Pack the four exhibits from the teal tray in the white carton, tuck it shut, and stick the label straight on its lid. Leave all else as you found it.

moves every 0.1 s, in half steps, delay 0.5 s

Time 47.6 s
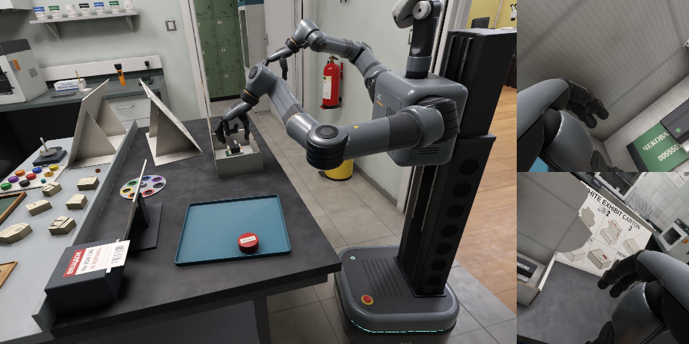C529 R510563556479598500402479502073t517502624i528591625m506592625r483592621e612554606 L474595481498600500599502515064t517494624i527413625m506413625r487460566e538578406

L518502396499506498500e562496423
L516506397500506500500e568494427
L512508396500504500500
L509510395498504501500
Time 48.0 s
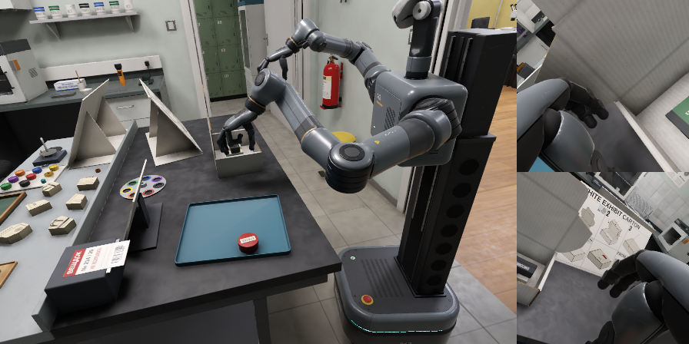C529 R510563556480598500402480502073t517502624i528591625m506592625r483592621e613554607 L479595458499600500599501510064t517494624i527413625m506413625r487460566e548580386

L507512395497506499500
L506514396499506498500
L506516396500506500500
L505516394500506500500e579462466
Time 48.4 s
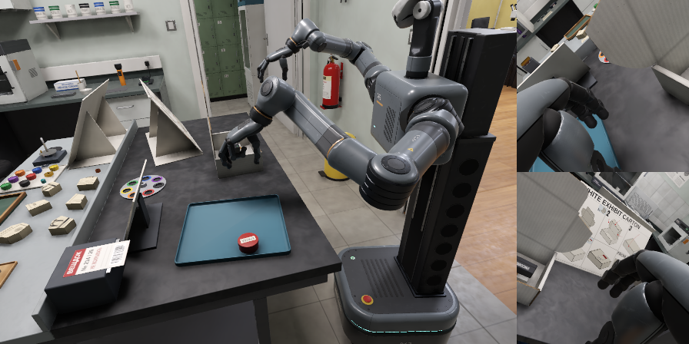C529 R510563556480598500402480502073t517502624i528591625m506592625r483592621e612554607 L483596436499600500600501506064t517494624i527413625m506413625r487460566e563579370

L505516394500506500500e569454478
L506514396500504500500
L506516396498504501500
L504514405498506501500
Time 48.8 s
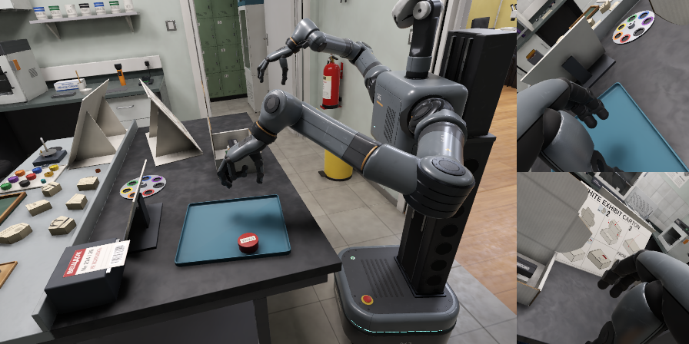C529 R510563556480598500402480502073t517502624i528591625m506592625r483592621e612554607 L484600413499600500600501501064t517494624i527413625m506413625r487460566e580575359

L503508442
L502502480
L498500501
hold
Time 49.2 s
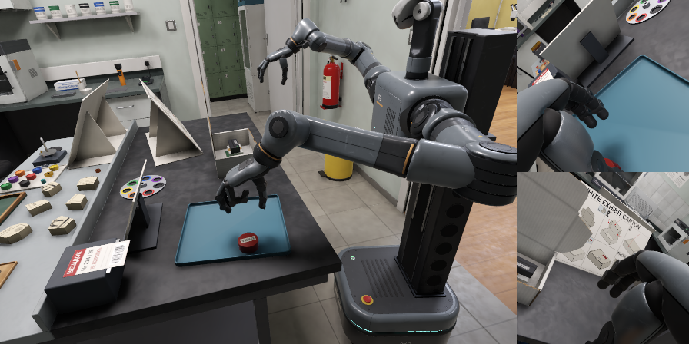C529 R510563556479598500402479502073t517502624i528591625m506592625r483592621e612554606 L485603390499600500600501497064t517494624i527413625m506413625r487460566e594565355

hold
L504528501
L505554502
L503558501
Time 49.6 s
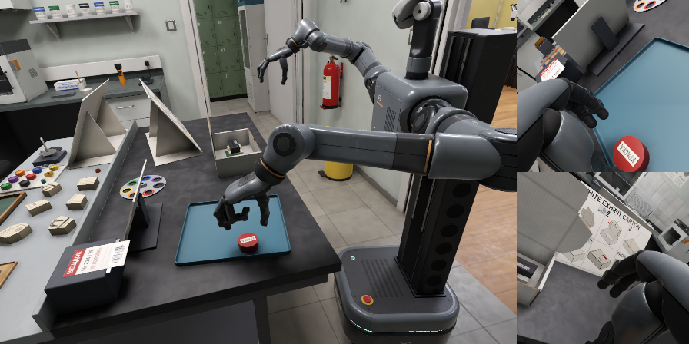C529 R510563556479598500402479502073t517502624i528591625m506592625r483592621e612554606 L485604382499600500600501496064t517494624i527413625m506413625r487460566e597562355

L501550502
L501540502
L500528500
L500514500
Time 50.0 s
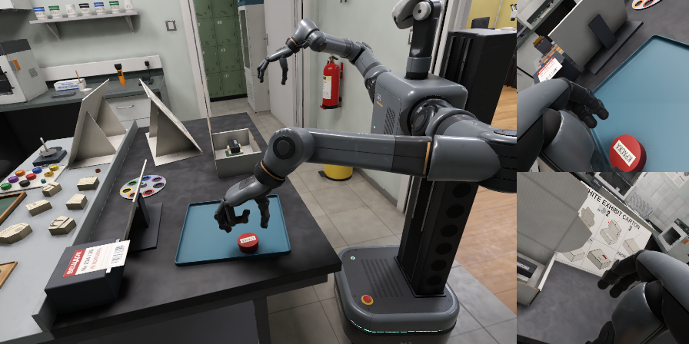C529 R510563556479598500402479502073t517502624i528591625m506592625r483592621e612554606 L486610382499600500600501496064t517494624i527413625m506413625r487460566e598563355

L500504500
hold
Lt500497500i500503500m500503500
Lt500491500i499509500m500508500
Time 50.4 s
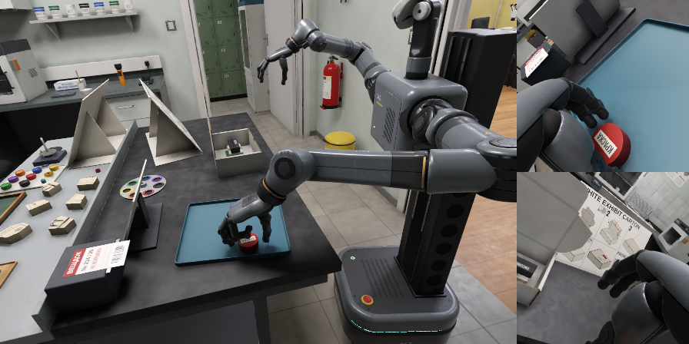C529 R510563556480598500402479502073t517502624i528591625m506592625r483592621e612554606 L486619383499600500600501496064t517494624i527413625m506413625r487460566e598566355

Lt500488500i499512500m500512500
L500500500t500489500i499512500m500512500
Lt500492500i500505500m500505500
Lt500499500i500500499m500500499
Lt501493499i500502500m500502499r500499499
Lt501488498i500505499m500505498r500500497
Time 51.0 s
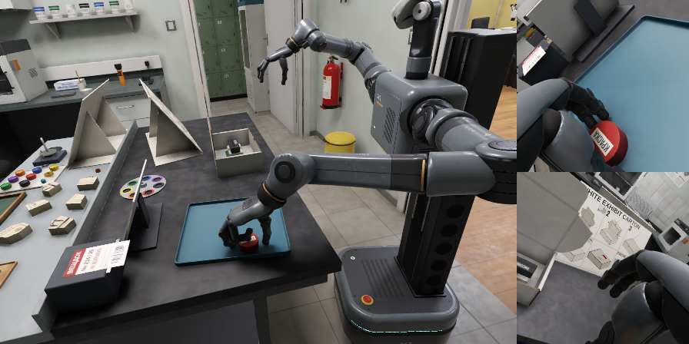C529 R510563556479598500402479502073t517502624i528591625m506592625r483592621e612554606 L486619383499600500600501496053t517488624i527419625m506418625r487460566e597566355

Lt501488498m500506499
Lt501487498i499508499m500509498r500500497
Lr500500497
Lr500500497
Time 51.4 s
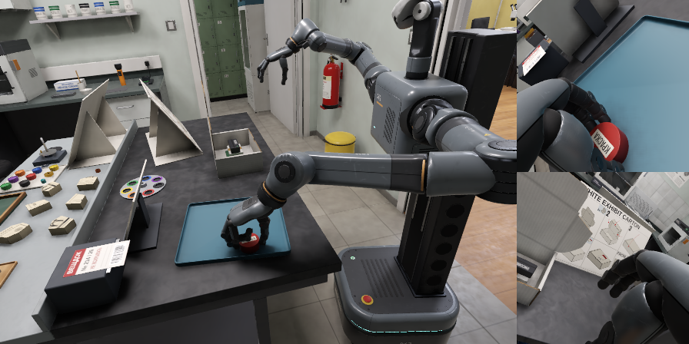C529 R510563556479598500402479502073t517502624i528591625m506592625r483592621e612554606 L486619383499600500600501496045t517485624i526423624m506423625r487460566e597567355

Lr500500497
hold
Lr500499497
Re493508505
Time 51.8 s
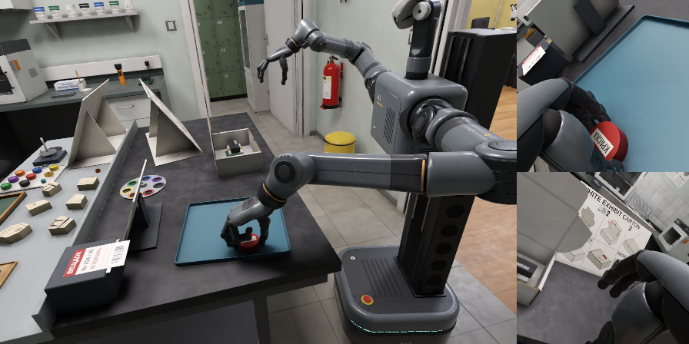C529 R510563556480598500402479502073t517502624i528591625m506592625r483592621e612554606 L486619383499600500600501496043t517484624i526424625m506424624r487460562e597567355

Re487516507
Re487518505 Lm500507499r500499499
Re484520503
Re482522504
Re480526505
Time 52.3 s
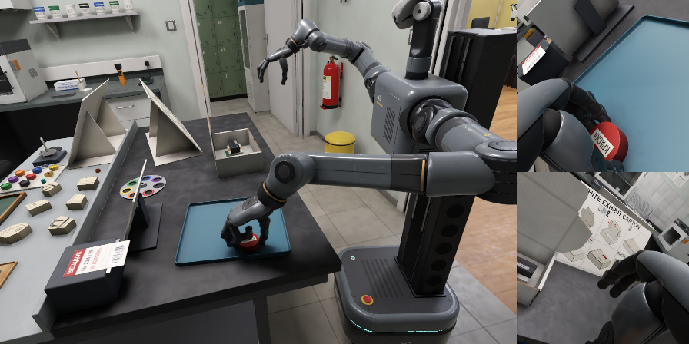C529 R510563556480598500402480502073t517502624i528591625m506592625r483592621e612555607 L486619383499600500600501496043t517484624i526424625m506424624r487459558e597566355

Re474536505
Re467540503
Re462546501
R499498498e454550497
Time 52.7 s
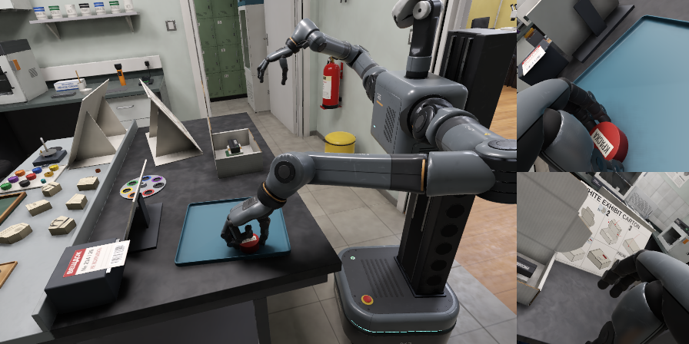C529 R510563556479598500402479502073t517502624i528591625m506592625r483592621e609559608 L486619383499600500600501496043t517484624i526424625m506424625r487458557e597566355

Re451552494
R496498495i500499500m500498500r500498500e452546490 L500498500
R475484473501494504500t500505500i499493500m500492500r501493500e452502490 L500482500
R449462446500490506500t500509500i499489500m500488500r501488500e437466484 L501462502
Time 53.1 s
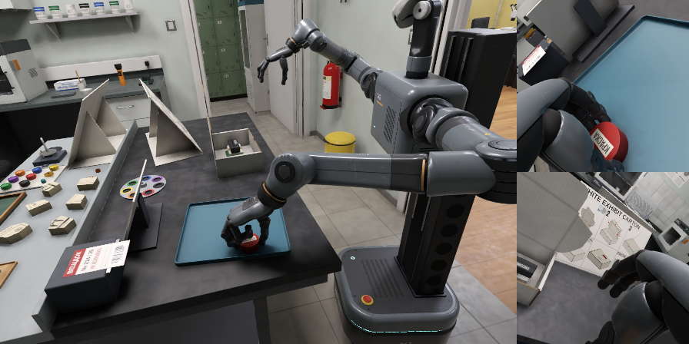C529 R510563556479598500402479502073t517502624i528591625m506592625r483592621e602568609 L486619383499600500600501496043t517484624i526424625m506424625r487458557e597566355

R436452434499490509500t500509500i499489500m500488500r501488500e420462471 L499442509500502500500e501484502
R430450429497490510500t500509500i499489500m500488500r501488500e413470463 L498428524500506500500e491488503
R427456432497490510500t500508500i499489500m500495500r501493500e412482455 L497442558501512497500e475516502
R425460433498490511500t500508500i499494500m500495500r500495500 L495462589499518498500e459534504
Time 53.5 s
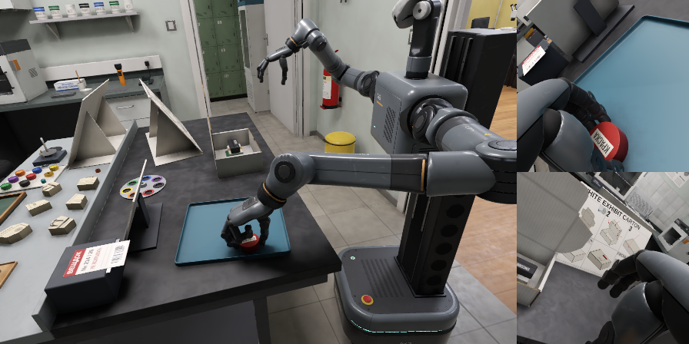C529 R509562555479598500402479502072t517502624i528591625m506591625r483591621e591575607 L486619383499600500600501496043t517484624i526424625m506424625r487458557e598565355

R422470436498490511500t500509500i500496500m500496500r500496500 L493480605500522500500
R418476438498488511500t500505499i500495499m500495499 L491482607502524499500
R415484439498488511500t500501500i500499500m500498500 L493482606502524499500
R412492442497490510500t500502500 L495480606500522500500
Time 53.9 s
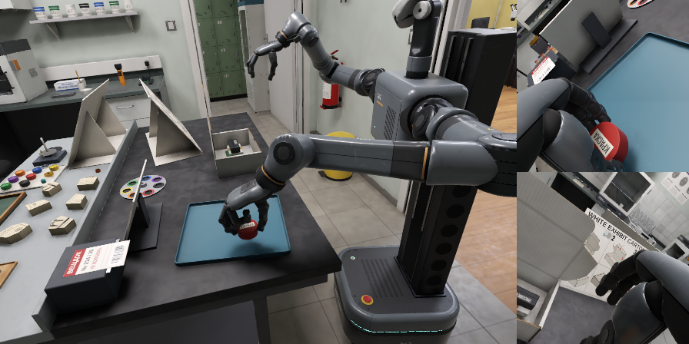C529 R495552540474597498404474494046t517513624i526576625m506575625r485576621e572568599 L486606387499600500600501493043t517484624i526424625m506424625r487458557e595564355

R408496444497490510500 L495482606501522502500
R408498444498490511500 L495482606503524501500
R407500442498490511500 L493484605502522499500
R411500447498490511500 L490486603500522500500
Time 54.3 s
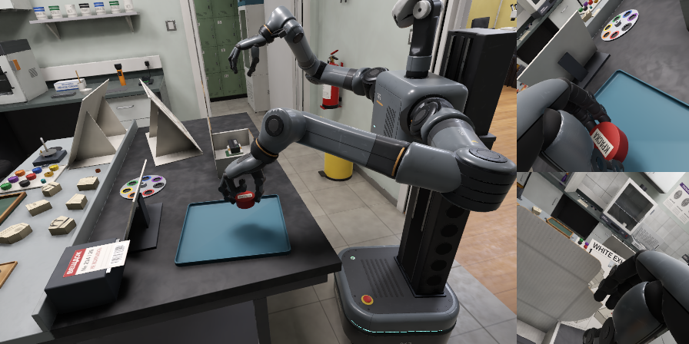C529 R477546526468594495406467487031t517522624i526569625m506570624r485571621e557566586 L484601409499600500597501476043t517484624i526424625m506424625r487458557e583574358

R442500468 L488492604500522500500
R478500491 L487494607502522499500
R497498503499498503500 L487494607503522501500
R502500506 L486496609501524502500
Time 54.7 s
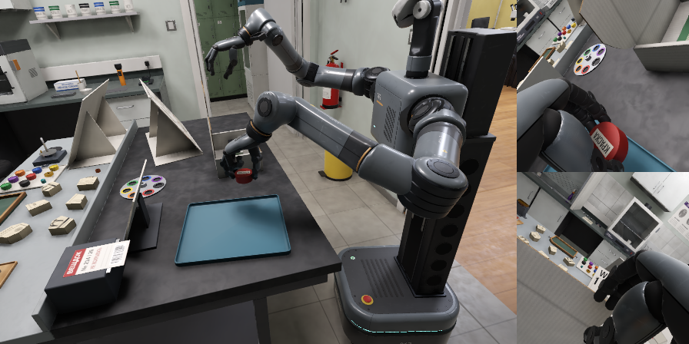C529 R457545513462592491410461480031t517523624i526570625m506571625r485571621e546565572 L483597433499600500591501460043t517484624i526424625m506424625r487458557e568579366

L483500608501524502500
L484502603503522501500
L484500603502522499500
L484500599500520500500
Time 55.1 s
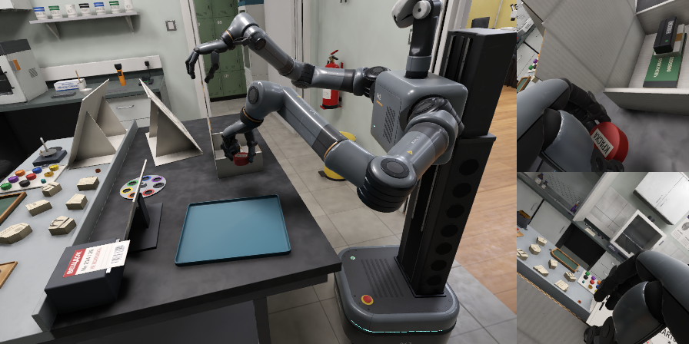C529 R447545506460591490412458476031t517523624i526570625m506571625r485571621e543564566 L480595456500600500583500445043t517484624i526424625m506424625r487458557e553581379

L491500565501514502500
L497500522
hold
R501498496
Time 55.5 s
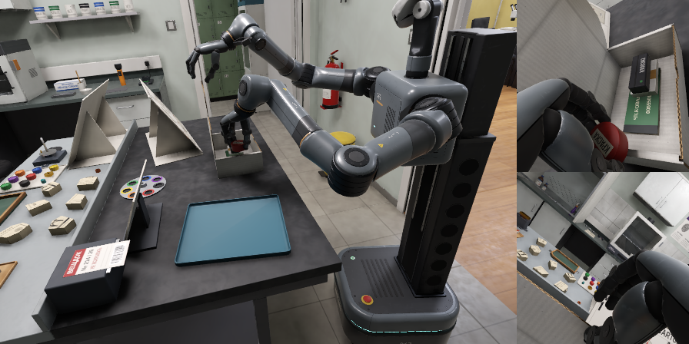C529 R447545507459591489413458476031t517523624i526570625m506571625r485571621e544565567 L476595479500600501572501431043t517484624i526424625m506424625r487458557e542581396

hold
hold
R501500502
R501498504 L501498502
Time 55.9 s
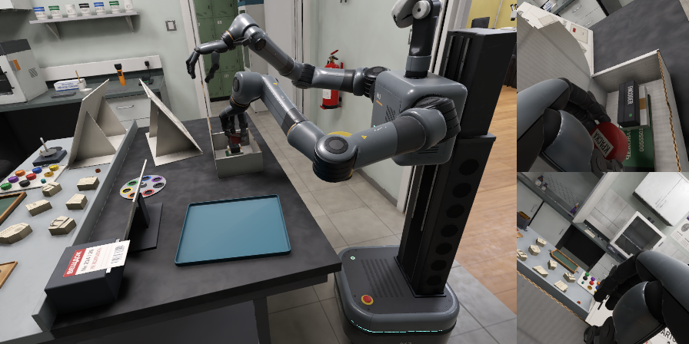C529 R447545507459591489413458476031t517523624i526570625m506571625r485571621e544565567 L475595491499600500566501425043t517484624i526424625m506424625r487458557e539580403

hold
hold
hold
R500500500
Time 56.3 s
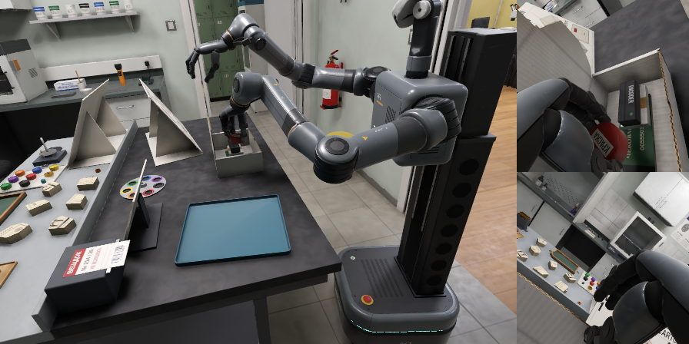C529 R447545507459591489413458476031t517523624i526570625m506571625r485571621e544565567 L475595490499600501566501425043t517484624i526424625m506424625r487458557e539580402

R500506500t500505500i500495500m500495500r500495500 L501514497t500481497i500509499m500510497r500499500
R502518499t500506498i500496499m500498499 L502544499t501479496i499511498m500511497e508516487
R504528499t500502500i500497500m500498500r500498500e507514514 L502570499t501478496m500512497
R504532499t500502500i500498500m500499500r500498500 L502576499
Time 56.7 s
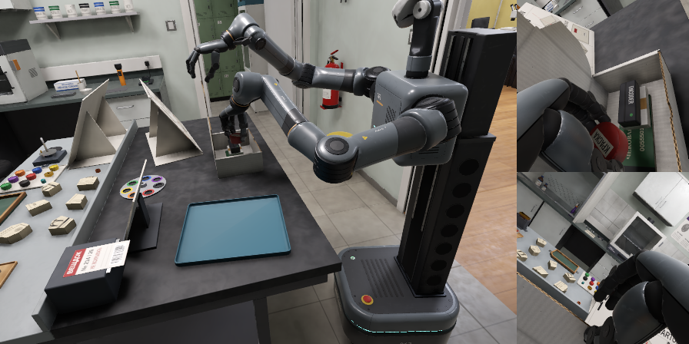C529 R447545508459591489413458476031t517523624i526570625m506571625r485571621e544565567 L475595491499600501566501425043t517484624i526424625m506424625r487458557e539580403

R502532499t500508498i500494499m500497500r500499500 L502568499
R504530499t499500500i500499500m500499500 L502550499
R504526501t500504499i500497499m500498500r501494500 L502538499
R502512499t500497501i500500501r500498500 L503528501
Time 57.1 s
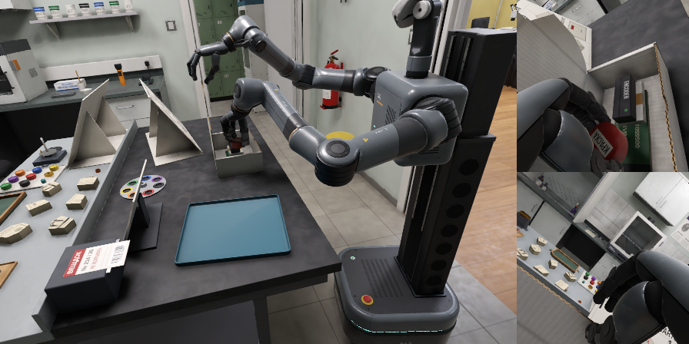C529 R448548507459591489413458476023t517528623i525567624m506568624r486567621e544567569 L475604490499600501566501425042t516484624i526425625m506424625r486457557e540584401

Rt500502500i500496500m500495500r501494500 L502520499
Rt500502501m500495500r501494500
Rt500503500i499495500m500495500 L500512500t503477496
Rt500504500i500496500m500495500r501494500
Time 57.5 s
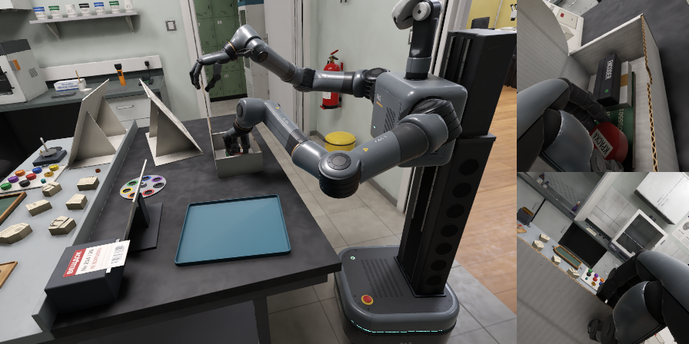C529 R448555507459591489413458476017t517530623i525564624m506566624r486565621e545570571 L475616490499600501566501425042t516484624i526425625m506424625r486457557e542590400

Rt500504500i500495500m500495500r501494499
Rt500504500i500495500m500495500
Rt500504500i500495500m500495500
R499502503t500501500i500498500m500499500r500499500 L500510500
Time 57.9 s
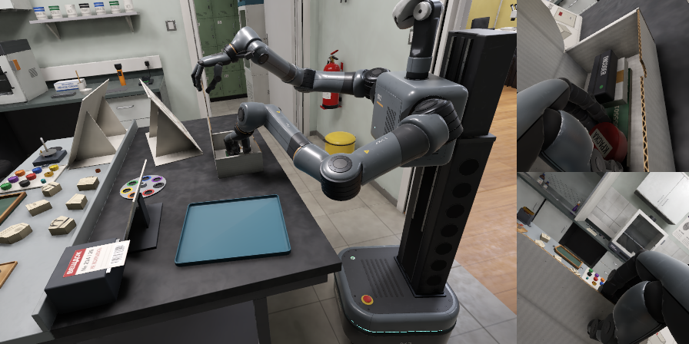C529 R448555507459591489413458476011t517533624i525560625m506561625r486558621e545571571 L475617490498600501566502425042t515484624i526426624m506424625r486457557e542591400

R499502503498502501500t501509497i500496498m500499499r500498499 Lt504478496
R501504504496502512500t502517494i499492496m500497498r500497499
R504504505493500528500t502520492i499489495m500496497r500496498 L500508500
R510506505491500535500
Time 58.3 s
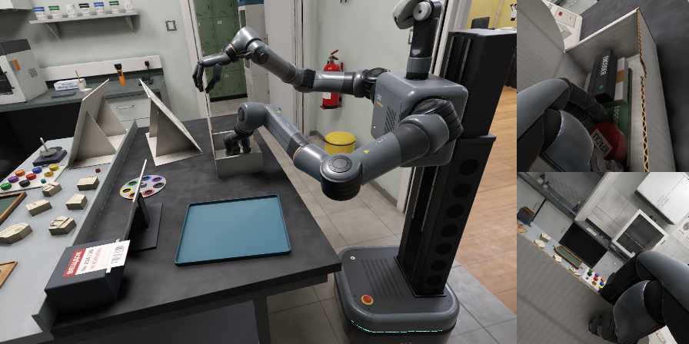C529 R448555507459591489413458476002t517536624i524554625m506554625r487553621e545571571 L475617490498600501566502425042t516484624i526426624m506424625r486457557e542591400

R515506505489500536500t502519493m500495498
R515506505489500536500i499489495
R515508505489500536500
R515510505488500538500m500496498
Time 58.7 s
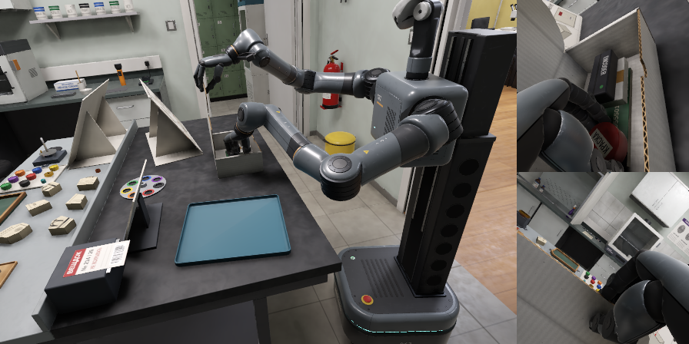C529 R449555507450586487417448478000t517538623i524554624m506554624r487553621e547575574 L475617490499600501566502425042t516484624i526426624m506425625r486457557e542591400

R514510504488500538500
R511512502490498538500
R511512502490498538500
R511514502489500536500
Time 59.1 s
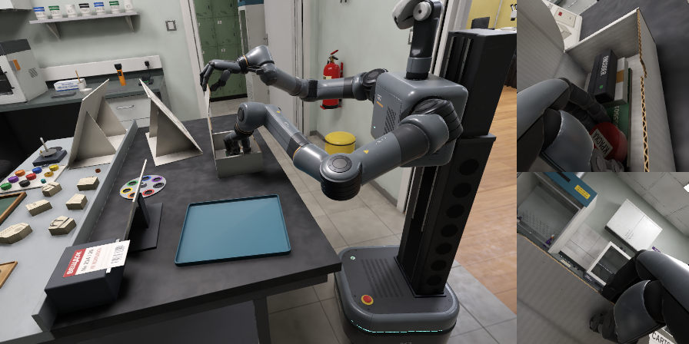C529 R452556508430569482434427482000t517537623i524554624m506553624r487553621e553587580 L475617490499600501566502425042t516484624i526426624m506425625r486457557e542591400

R511516502489500534500e534594447
R511518502492500526500e534576452
R511520502495500517500e529558462
R510524503
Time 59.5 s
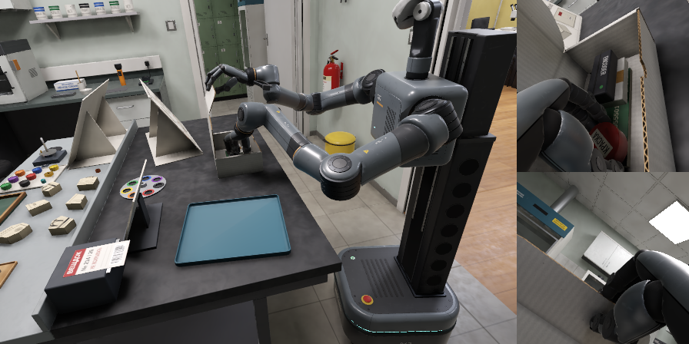C529 R455557509414546477455411487000t516537623i524554624m506553624r487554621e559604578 L475617490499600501566502425042t516484624i526426624m506425625r486457557e542591400

R505528502 L499508498
R501532502498500501500
R498534501t503513495i499490497
R496532499t501505498i500496499m500498499r500498499
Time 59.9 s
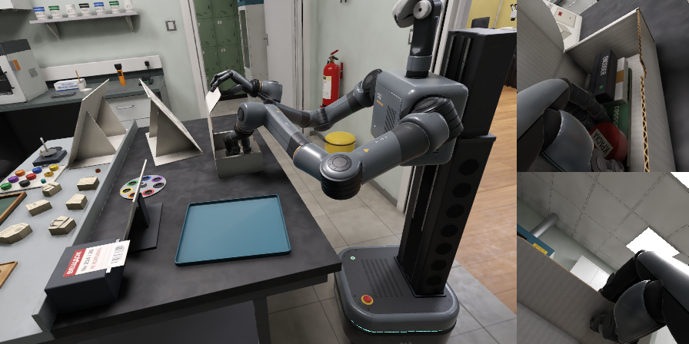C529 R458560510407529476472404492000t516538623i524554624m506554624r487554621e566619571 L475617490499600501566502425042t517484624i526426624m506425625r486457557e542590400

R496526499t500499500i500501500m500501500r500501500
R496524499t500499500i500502500m500502500r500502500
R496520499t500498500i500502500m500502500r500503500
R496520499t500497500i500501499m500502500r500502500
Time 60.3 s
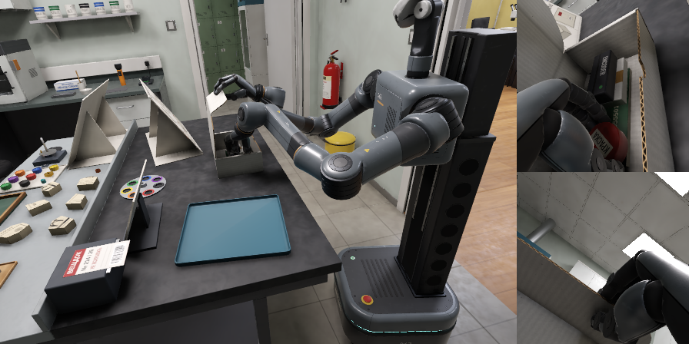C529 R460564510407527475474404492000t517540623i524554624m506554624r487554621e570624568 L475617490499600501566502425042t517484624i526425624m506425625r486457557e542591400

R496520499t500495500i500504499m500505500r500505500
R495522498t500489500i501510499m500509499r499508499
R495524498t500488500i501513499m500514499r499515500
R493530498i501512499m500512499r499512499
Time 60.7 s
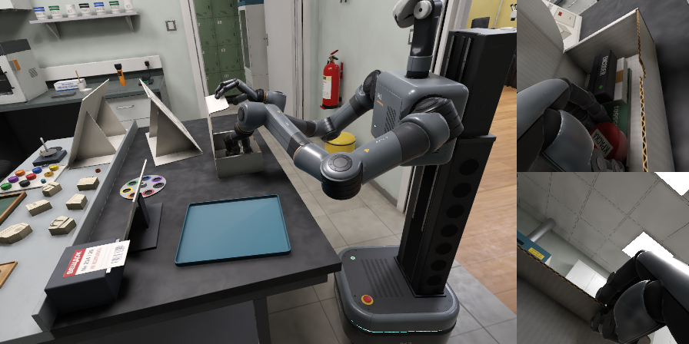C529 R461567510407527475474404493003t516538623i524558625m506557625r487557621e572627566 L475617490499600501566502425042t517484624i526425624m506425625r486457557e542591400

R493532498t500495501m500508500r499509499
R491534499501500496500
R487534498501500491500m500499500r500500499
R484532497502500489500i500496500m500496500r500499500
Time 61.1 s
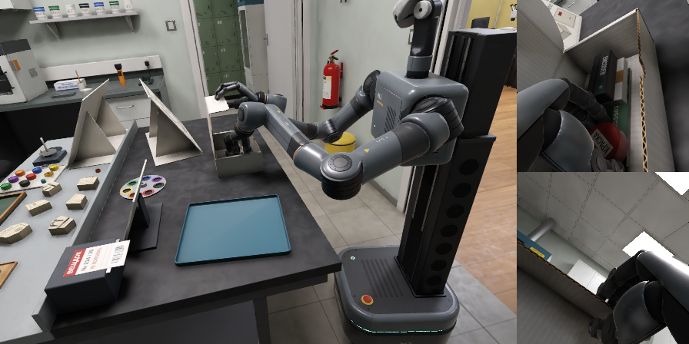C529 R461570510407527475474404493024t516528623i526569624m506569624r486568621e574629565 L475617490499600501566502425042t517484624i526425624m506425625r486457557e542591400

R482526496502500489500i499494501m500494501e490482525
R486520496i499493501m500492500r500496501
Ri499493500m500490499r500495501
Ri499494500m500489499
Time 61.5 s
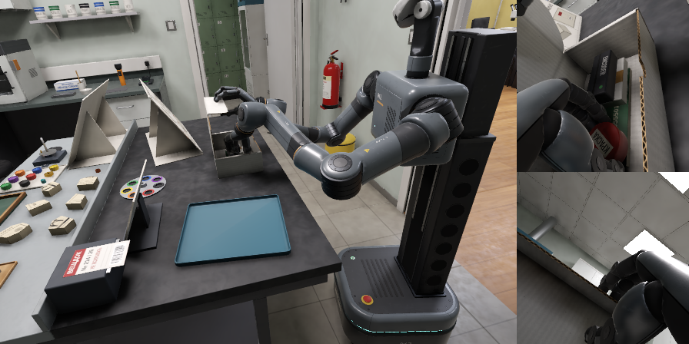C529 R460576510408529475472404492038t516523624i526578624m506578624r485577620e576631563 L475617490499600501566502425042t517484624i526425624m506425625r486457557e542591400

Ri500495500m500488498
Ri500496500m500489498r500499500
Rm500490498
Ri500501500m500491498
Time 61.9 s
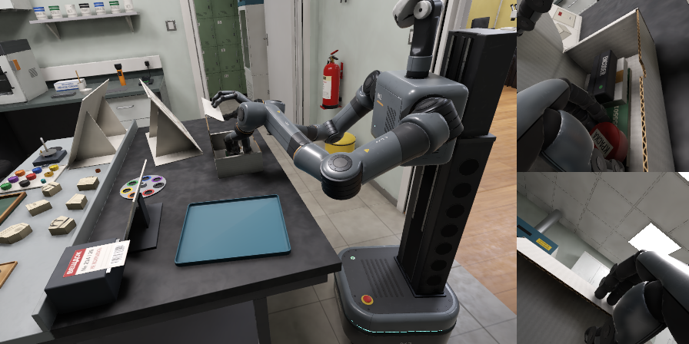C529 R459578510409533476469405491036t516523624i526573625m506578626r485573621e574629565 L475617490499600501566502425042t517484624i526425624m506425625r486457557e542591400

Ri500502500
R508504504495498491500t500498500i500504500m500495498r500501500 Lt501488499i500505500m500506499
R534498511484496480500m500497498 Lt500499500i500501500m500501500
R548494521475496473500 L500508500t500501500i500499500m500499500
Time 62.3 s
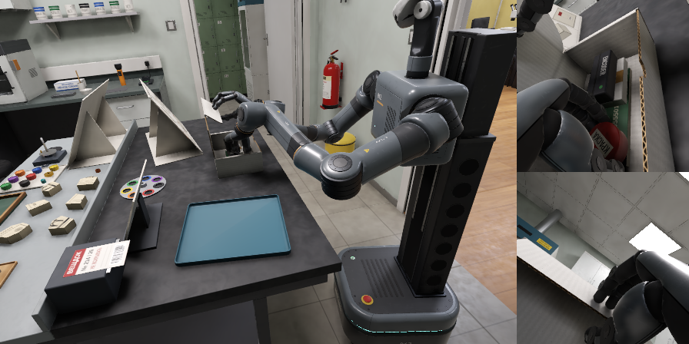C529 R459578509409533476468406491030t516523624i525568625m506571625r485571621e574629565 L475617490499600501566502425042t517484624i526425624m506425625r486457557e542591400

R545492531475496471500m500500499 L500506500t500501500i500498500m500498500
R531492540475496471500m500501500 L497500499t500502500i500498500m500498500
R518488551475496473500m500503501 L497494499t500503500i500497500m500497500
R509488561475498473500m500504502 L504470501t500506500i501493500m500493500r500501504
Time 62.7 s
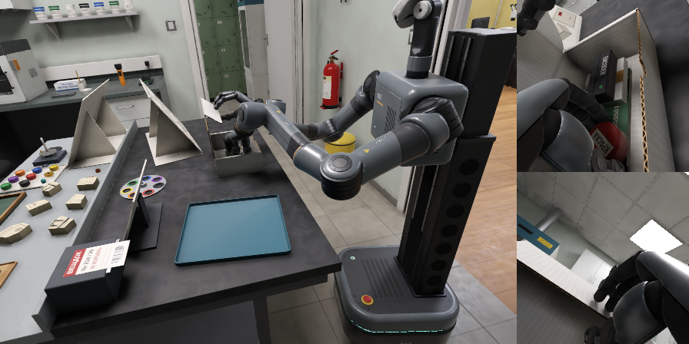C529 R462578511411537473462407496031t516522624i526571625m506567624r485572621e576627571 L475617490499600501566502425043t517485624i526425625m506424625r486457557e542591400

R504490564475498473500m500504501 L515430499t500504500m500494500r500502506
R497492565475496473500e521448552 L523412492502496499500t500494500i500505500m500505500r500502509
R490494563475496473500e517444547 L528424484506492500500t500490500i499506500m500508500
R480500558475496473500e511448536 L524448472513484500500t500498500i500502500m500504500
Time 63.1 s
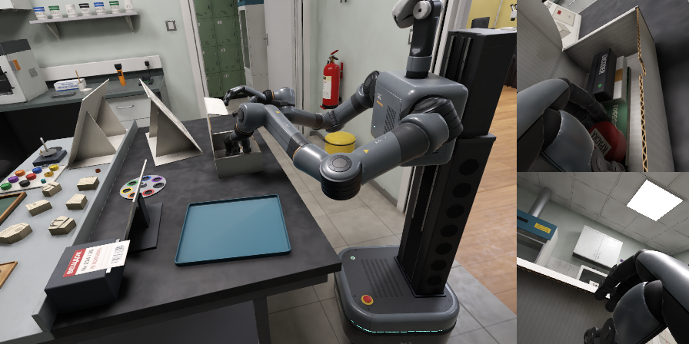C529 R470576519422549461444418511032t516521624i526572625m506568623r485572621e581620583 L475618490499600501566501425048t517487624i526423625m506422625r486457557e542591400

R470504553474496473500e504452528 L516472462518478498500t500493499i500503500m500503499r500500501
R462508554475498473500 L511486458523474498500t500499500m500503500
R457512553475498473500 L509490459523472498500t500496500i500505500m500504500
R455512548475496473500 L507488459523472498500t500497500m500502500
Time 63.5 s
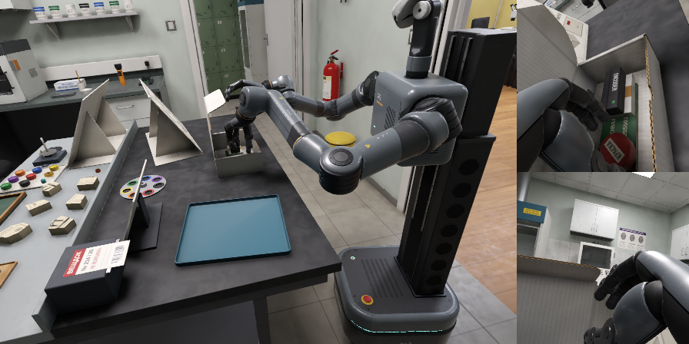C529 R470575533434555450428435524034t516521624i526572625m506572624r485572621e585610594 L480602489499600503569503427046t517485624i526423625m506422625r487460566e542585397

R451510541475496473500 L505486460523472498500t501487498i500506499m500505499r500500498e536514458
R446506528475498473500 L505486460523472498500t500498500i500501500m500501500r500501500e535512462
R441502514475498473500 L503484461523472500500r500500501e535514466
R436498506476498475500 L500484464523472500500r500500501
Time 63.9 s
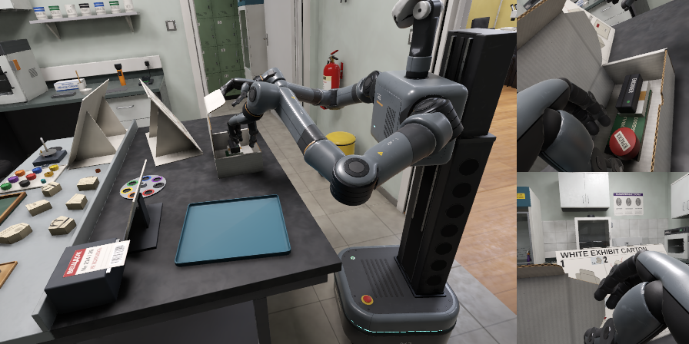C529 R462577544447557437416457532034t516521624i526572625m506572624r485572621e584599599 L483597481498598519581513443039t517481624i526426625m506426625r487460567e549589387

R434496498476498475500 L498482465523472498500
R449498495480498480500 L496482465523472498500
R477498495 L496480465523470498500t500501500
R496500501 L495478468523472498500
